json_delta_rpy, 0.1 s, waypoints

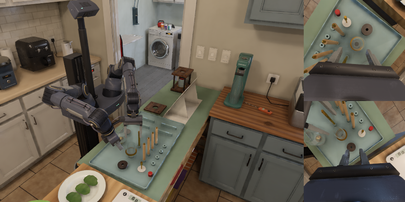R 559 -413 1058, 19 34 -92, 86 -50 0, 31. L 542 -258 1003, 19 -31 -93, -84 -54 0, 75. Base. Camera 1095 -1044 1817, -41 75 -51, 87 49 2

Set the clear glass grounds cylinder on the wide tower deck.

{"right": {"position": {"x": -0.2, "y": 0.2, "z": 0.1}}, "left": {"position": {"x": 2.8, "y": -32.3, "z": -11.2}, "rotation": {"roll": -0.6, "pitch": -0.7, "yaw": -2.5}}, "base": {"forward": 0.0, "left": -1.1, "turn_left": 0.0}}
